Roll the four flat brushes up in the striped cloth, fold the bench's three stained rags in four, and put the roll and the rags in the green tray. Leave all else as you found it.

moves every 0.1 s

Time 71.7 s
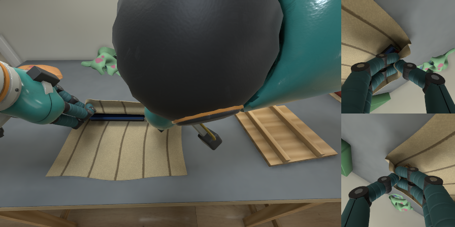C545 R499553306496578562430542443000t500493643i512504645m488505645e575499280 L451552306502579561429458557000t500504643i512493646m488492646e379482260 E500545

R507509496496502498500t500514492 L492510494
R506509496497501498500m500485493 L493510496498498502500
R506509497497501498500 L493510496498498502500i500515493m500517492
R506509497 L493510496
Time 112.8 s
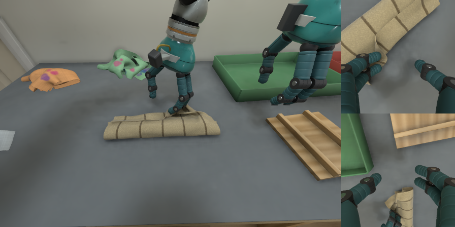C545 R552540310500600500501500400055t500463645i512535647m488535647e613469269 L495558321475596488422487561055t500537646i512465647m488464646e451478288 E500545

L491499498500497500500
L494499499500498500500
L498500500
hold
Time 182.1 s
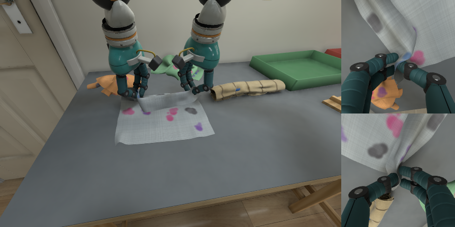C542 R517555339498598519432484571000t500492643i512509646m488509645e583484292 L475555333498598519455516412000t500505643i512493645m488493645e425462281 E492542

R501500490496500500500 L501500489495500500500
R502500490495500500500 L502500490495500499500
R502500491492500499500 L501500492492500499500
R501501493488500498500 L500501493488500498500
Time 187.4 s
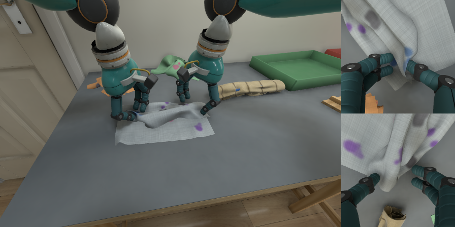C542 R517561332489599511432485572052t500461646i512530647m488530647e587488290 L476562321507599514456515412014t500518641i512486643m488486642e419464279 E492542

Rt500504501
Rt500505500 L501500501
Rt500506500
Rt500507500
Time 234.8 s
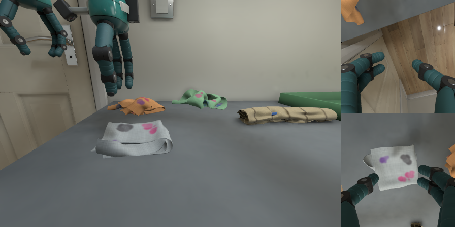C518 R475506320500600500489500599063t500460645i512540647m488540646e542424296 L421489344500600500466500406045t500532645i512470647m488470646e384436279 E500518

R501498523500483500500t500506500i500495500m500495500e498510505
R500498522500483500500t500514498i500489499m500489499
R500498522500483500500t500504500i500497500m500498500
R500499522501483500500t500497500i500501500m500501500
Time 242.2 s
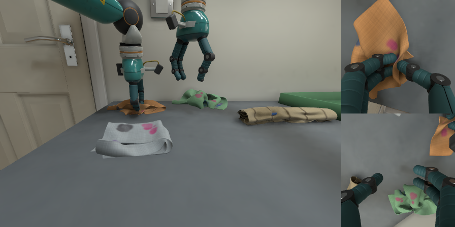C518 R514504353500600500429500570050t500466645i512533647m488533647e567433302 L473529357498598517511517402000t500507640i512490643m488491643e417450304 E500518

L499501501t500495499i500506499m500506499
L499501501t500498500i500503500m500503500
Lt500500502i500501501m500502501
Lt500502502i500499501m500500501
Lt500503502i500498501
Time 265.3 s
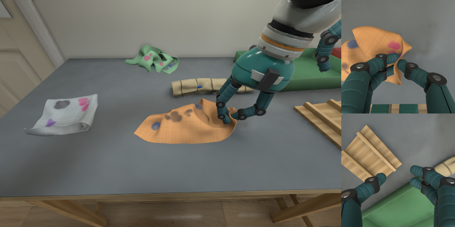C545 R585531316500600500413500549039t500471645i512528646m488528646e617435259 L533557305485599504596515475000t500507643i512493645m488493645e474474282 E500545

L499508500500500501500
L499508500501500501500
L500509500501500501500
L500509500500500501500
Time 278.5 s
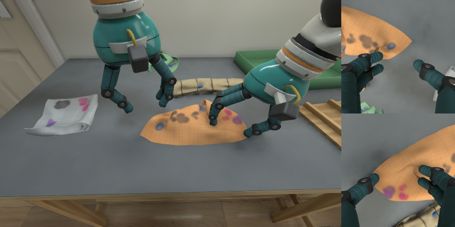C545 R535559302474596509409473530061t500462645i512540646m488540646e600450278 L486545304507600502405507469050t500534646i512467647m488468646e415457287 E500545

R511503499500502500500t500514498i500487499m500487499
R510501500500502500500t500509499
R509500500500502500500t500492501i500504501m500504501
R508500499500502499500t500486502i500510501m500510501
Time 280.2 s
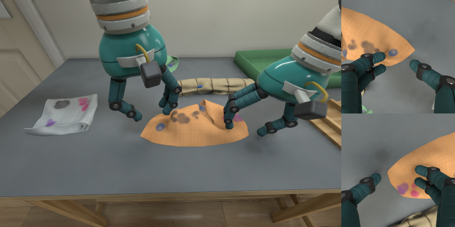C545 R541557300480598505405480522053t500465645i512535646m488534646e601447277 L490548300509600504408510462039t500528645i512471646m488472646e417459288 E500545

R500497497498492496500t500509500i500495500m500495500 L507507492500496499500t500501500i500500501m500499500
R497499498499492496500t500504500i500496500m500496500 L505508495500497499500t500501500m500500501
R494499500500492497500t500505500i500495500m500495500 L501510498t500504501
R492500501500492497500t500503500i500495500m500495500 L500511500i500499500
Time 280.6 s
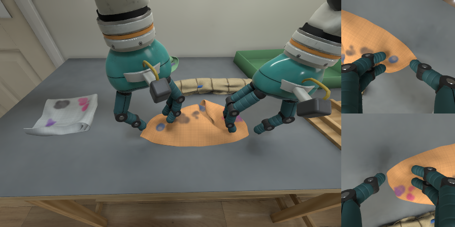C545 R539557300485599502402485510041t500471645i512529646m488529646e598446279 L491552298510599504409511459039t500528645i512472647m488472647e418462288 E500545

R492500501500493497500t500505499 L500511500
R492500501500493497500t500512497i500492498m500492498 L500510500
R493500500500493497500t500503500i500498500m500498500 L500510500
R495504500t500498501i500501500m500500501 L500510500
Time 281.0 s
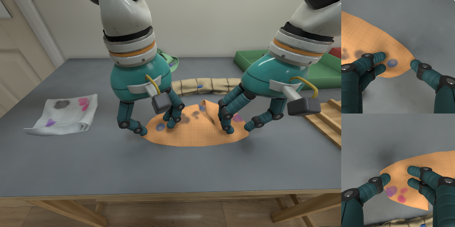C545 R536557300489599500401489500028t500478644i512523646m488524646e593446281 L491556298510599504409511459040t500529645i512472647m488472647e419465288 E500545

R498507500500498500500i500503501m500503501 L499509500
R500508500e496504503 L500508500
R501508500500500500500 L501508500
R500508500 L500508500
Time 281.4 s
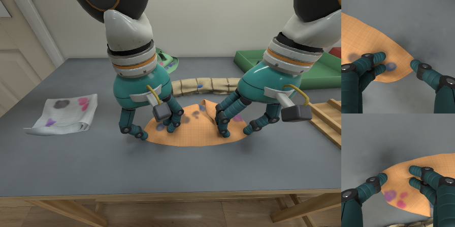C545 R536560300489599500401489499035t500473645i512526646m488526647e591447283 L491560298510599504409511459040t500529645i512472647m488472647e419467288 E500545

R500508500 L500507500
R500505500 L500505500
hold
hold
Rt500499501
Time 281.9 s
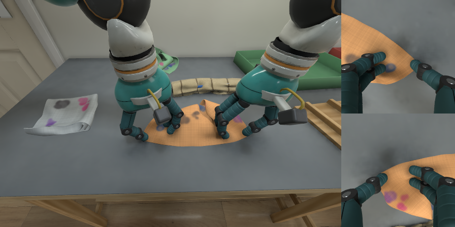C545 R536561300490599500401490500035t500474645i512526646m488526647e591448283 L491561298510599504409510459040t500529645i512472647m488472647e420468288 E500545

Rt500501500i500499500m500499500 Lt500499500i500502499m500502499
R499504500t500506499i500495499m500494499 L501502501t500494499i500506499m500507499
R499504500500500502500t500513496i500490497m500489497 L502502501501500499500t500487497i500511497m500511497
R498504500t500520493i500484495m500484495 Lt500480494i500515496m500516496
R497503500t500520494i500486496m500486496 L502502501501500498500t500479493i500515496m500515495
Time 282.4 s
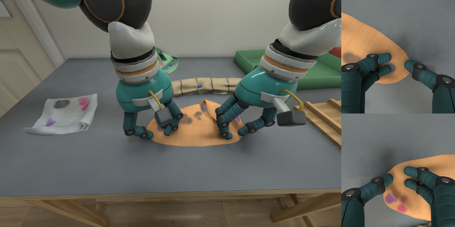C545 R535562300489599500401489500011t500487641i512515643m488515643e591449283 L492561298510599504409511459014t500515641i512484644m488484644e420469288 E500545

R498501501500500502500t500512497i500490498 L502500502t500506503i500495502m500495502
R498500500t500502501i500496500m500496500 Lt500511505i500492503m500492503
Rt500497503i500500502m500500502 L502500500501500499500i500491504
R498501500500500501500t500496503i500501502 L502501500t500504502i500498501m500498501
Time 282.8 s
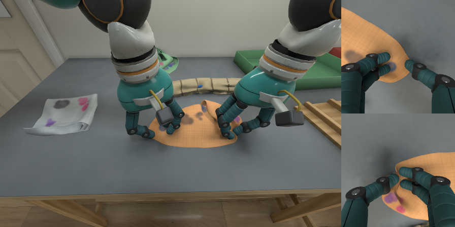C545 R535562300487599500401487500000t500492641i512510643m488510643e591450283 L493561299512599506410513459024t500520644i512479646m488479646e419469288 E500545

R498501500t500493503i500504502m500504502 L501502500500500499500t500503502
R498501500499500501500t500491504i500507503m500507503 L501502500t500502501m500500501
R498502500499500502500t500490504i500508502m500509503 L502503501500500499500t500495499i500505499m500505499
R499502500t500491504i500505502m500507503 Lt500501500i500501500m500500501
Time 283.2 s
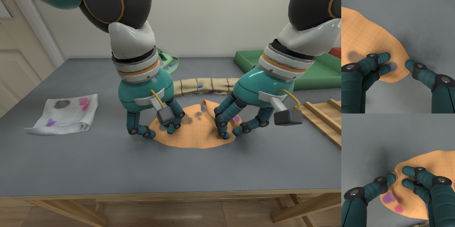C545 R534562300485599500401485500011t500488643i512516646m488515645e592450283 L493561299513599506410514459022t500520645i512481646m488481646e420469288 E500545

R499503500500500501500t500491504i500503501m500506502 L502503501500500498500t500495499i500504499m500504499
Rt500490504m500504502 L503502501t500488496i500508497m500509497
R500504500t500490504m500504501 Lt500480492i500514495m500515494
Rt500489504 Lt500482493i500513496m500513495
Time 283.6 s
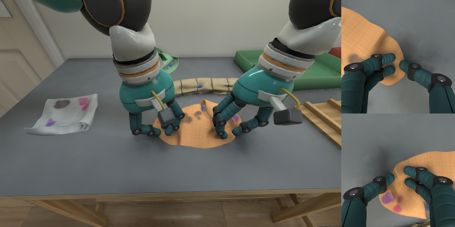C545 R533562300485599500401485500015t500486644i512517647m488519647e592450283 L494562299514599506410515459000t500506640i512490643m488491643e419470288 E500545

Rt500489504 L500500501t500509504i500495503m500494503
Rt500488504m500499500
Rt500488504 Lt500516507
Rt500487504m500497499 Lt500507503m500496502
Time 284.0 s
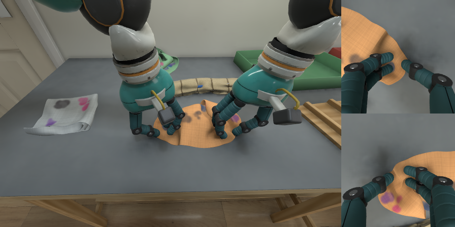C545 R533561300484599500401484499017t500484644i512517647m488519647e592450283 L494562299515599506410516459013t500514644i512484646m488483647e419470288 E500545

R501505500t500487504 L500500500500500501500t500508502i500497500m500498500
R500505500i500499500 L501499500500500502500t500508502i500499500
R499506500m500499500 L502497501499500502500t500510502i500498500m500498500
R499506500t500490503 L503496501499500502500
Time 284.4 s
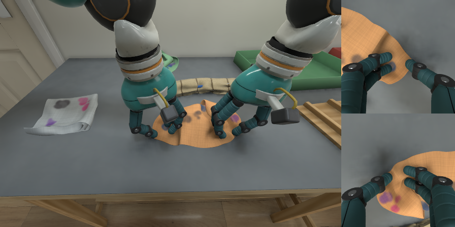C545 R532561300485599500401485500019t500481645i512516647m488517646e591450283 L494561299512599505410513459023t500522646i512482646m488482647e421469289 E500545

R498506500t500495502m500499500 L503496501499500502500i500498500m500498500
R497507500t500496502i500499500 L503496501499500502500t500499500i500498500m500498500
Rt500503499i500497499m500497499 L503497502499500502500t500500499i500496500m500496500
Rt500512496i500491497m500491497 L504498502t500498499i500498500m500498500
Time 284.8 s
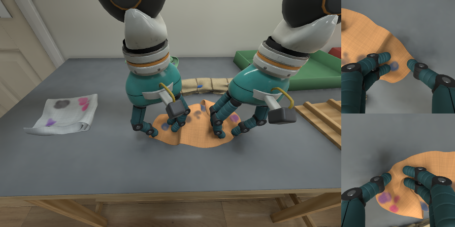C545 R532561300486599500401486500017t500481645i512515646m488516646e590450284 L496559300509599504409510459027t500524646i512479646m488479647e423468289 E500545

Rt500520492i500486495m500486495 L504499502499500502500t500503499i500495500m500495500
Rt500520491i500486494m500486494 L503499503t500501500i500499500m500499500
Rt500515494i500490496m500489496 L503498503499500501500t500506500i500494500m500494500
Ri500491497m500491497 L503498501499500501500t500501500i500499500m500499500
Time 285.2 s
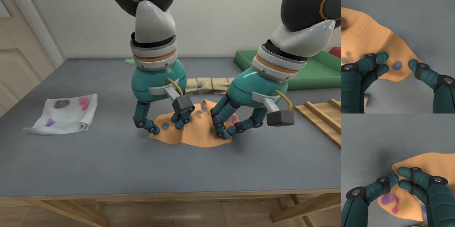C545 R531562300485599500401485500000t500493641i512507644m488507643e590451284 L497558300507600503409508459034t500527645i512476646m488475647e426468290 E500545

L504499500499500502500t500507500i500492500m500493500
Rt500511495i500490496 L504500501t500505500i500494500
Rt500512495m500491497 L503500501500500501500
Ri500489496 Lm500497500
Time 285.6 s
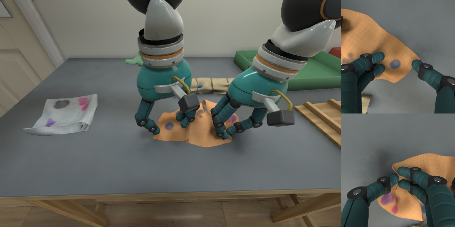C545 R531562300484599500401484500000t500493641i512507644m488507644e590451284 L499558300505600502409506459045t500532645i512470647m488470647e428467290 E500545

Rm500490496
Rt500512494
Rt500513494i500488495
Rm500489496
L500501501499499500500
L500501501499494501500
Rm500489495 L500502501500489501500
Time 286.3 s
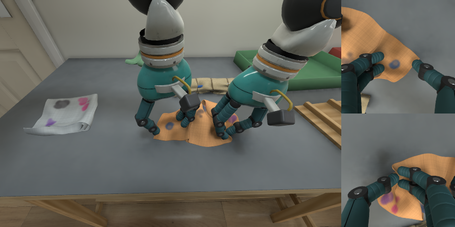C545 R531562300484599500401484500000t500493642i512507645m488506644e590450284 L498558301504600502411505456046t500532645i512469647m488469647e429468290 E500545

Rt500514493i500487494 L500502502500487501500
L500502501499489501500
L500504501499494500500
L500506500500498500500
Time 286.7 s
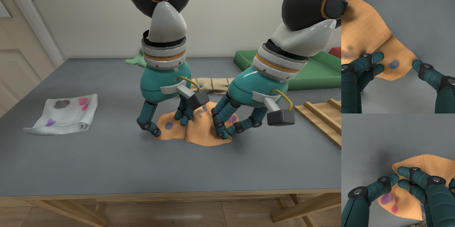C545 R531562300484599500401484500000t500493642i512507645m488506644e590450284 L498559301503600502418504443046t500532645i512469647m488469647e430469290 E500545

L500507500
L500507500
hold
hold
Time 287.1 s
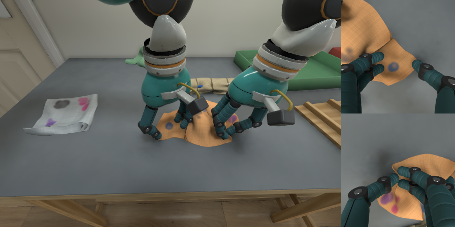C545 R531562300484599500401484500000t500493642i512507645m488506644e590451284 L499561301503600502418504442046t500532645i512469647m488469647e430470290 E500545

Lt500499500i500501500m500502500
Lt500496499i500503499m500504499
L500502501t500491498i500507498m500508498
Lt500486497i500511498m500511498
Lt500489498i500509499
Lt500495500i500505500m500505500
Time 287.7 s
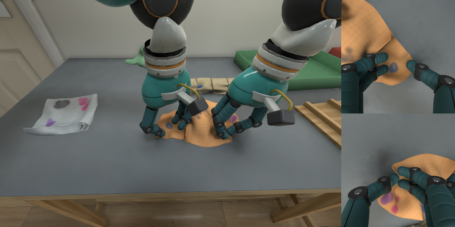C545 R531562300484599500401484500000t500493642i512507645m488506644e590450284 L499562301503600502418504442025t500520643i512478645m488478645e430470290 E500545

Lt500500501i500501500m500501500
Lt500506502i500496501m500496501
Lt500509502i500494501m500493501
Li500494502
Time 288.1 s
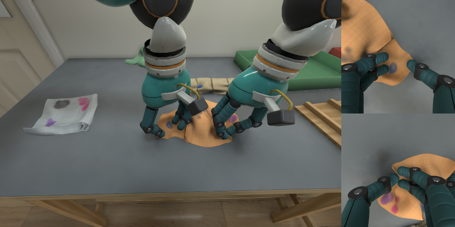C545 R531562300484599500401484500000t500493642i512507645m488506644e590450284 L499562301503600502418504442031t500524645i512476646m488476646e430470290 E500545

Lt500507501i500494501m500495501
Lt500504501i500497501m500499501
Lt500504501
Lt500502501i500500501m500501500
L500502501t500496499i500504499m500504499
Lt500487496i500510497m500510497
Lt500480494i500515496m500515496
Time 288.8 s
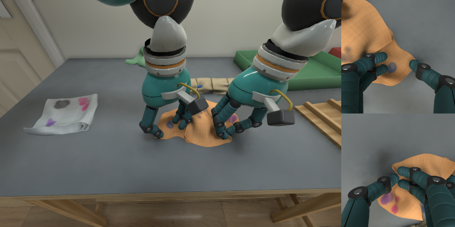C545 R531562300484599500401484500000t500493642i512507645m488506644e590451284 L499562301503600502418504442031t500525644i512476646m488477646e430470290 E500545

Lt500484495m500512497
Lt500493499i500507499m500506499
Lt500501501i500501500m500500501
Lt500508504i500495502m500494502
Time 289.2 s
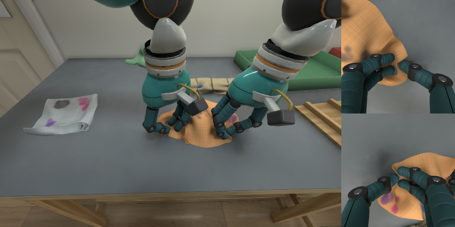C545 R531562300484599500401484500000t500493642i512507645m488506644e590450284 L499562301503600502418504442006t500511641i512487643m488487643e430470290 E500545

Lt500513504i500491503m500490503
Lt500512504i500490503
Lt500510503i500491503m500493502
Lt500506502i500495502m500498501
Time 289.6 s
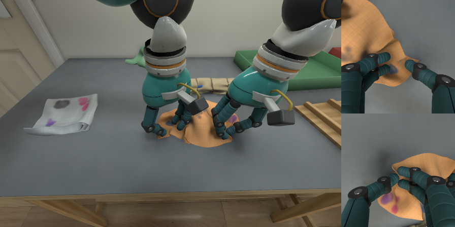C545 R531562300484599500401484500000t500493642i512507645m488506644e590450284 L499562301503600502418504442025t500520644i512478646m488478646e430470290 E500545

Lt500506502i500496501
L500502500t500503502i500499501m500502500
Lt500498500i500503499m500503499
Lt500492498i500508498m500507498
Lt500487496i500512497m500510497
L500502501t500489496
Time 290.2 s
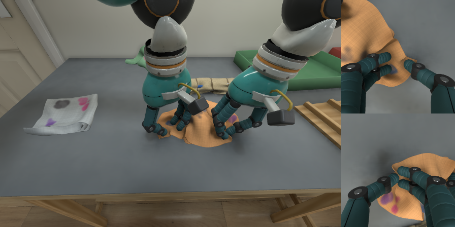C545 R531562300484599500401484500000t500493642i512507645m488506644e590450284 L499562301503600502418504442015t500515644i512483645m488484645e431470290 E500545

Lt500491497i500508498m500507498
Lt500498500i500504499m500503500
L500501500t500502501i500501500m500500501
Lt500504503i500499501m500498502
Li500498502m500497502
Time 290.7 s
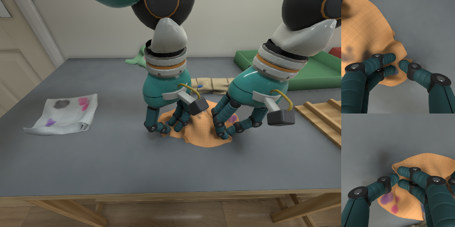C545 R531562300484599500401484500000t500493642i512507645m488506644e590450284 L499562301503600502418504442006t500511643i512488645m488488645e431471290 E500545

Lt500503502
hold
Lt500501501i500500501m500501500
Lt500494498i500504499m500506498
Lt500487495i500510497m500511496
Lt500483492i500513495m500514495
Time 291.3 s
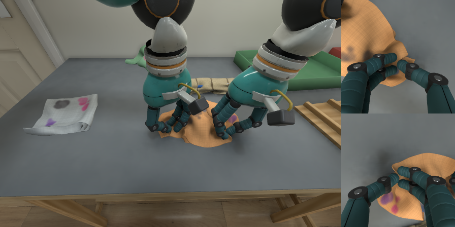C545 R531562300484599500401484500000t500493642i512507645m488506644e590450284 L499562301503600502418504442000t500504641i512492644m488494643e431471290 E500545

Li500513495
Lt500490496i500511496m500509497
Li500510496
Lt500492496m500508496
Lt500491495i500510495m500509496
Li500511495
hold
R499502500 L500500501m500509496
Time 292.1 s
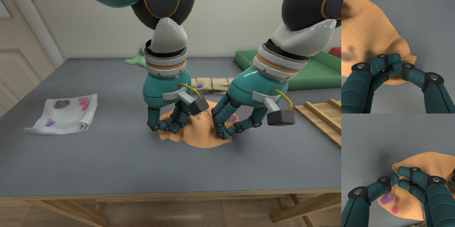C545 R531562300484599500401484500000t500493642i512507645m488506644e590450284 L499562301503600502418504442000t500500640i512496644m488497644e431471290 E500545

R500499499500502499500 L498497500500499500500t500491495
R500494499500505498500 L497492499499498501500
R500491499499506497500m500489495 L497490499t500491495
R500490499499505497500 L497490498499498501500m500510495
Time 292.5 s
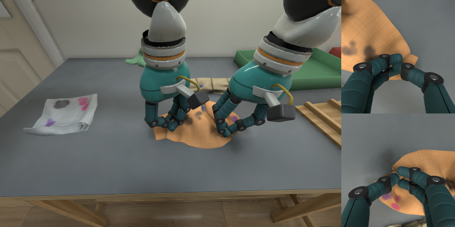C545 R532559300488599501401488507000t500494642i512506645m488506644e590448283 L498559301502600501420502441000t500499640i512499643m488497644e430468290 E500545

R500490499500505497500 L497491498t500491495
R500490499500506497500 L497490498499498501500
R501491499499506497500e494490500 L496490498499498501500
R501490499499506497500 L496490499499498501500
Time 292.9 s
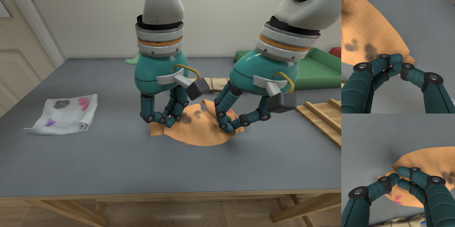C545 R532555299492600501401492515000t500494642i512506645m488506644e588444283 L496554300501600500421501438000t500499640i512499643m488497644e428466290 E500545

R500488499499507497500 L495488499499498501500
R500485500499508498500 L494485499499497500500
R500483501499509498500 L494484499500497500500e492486498
R500483501500509498500 L494483499500497500500e493485498
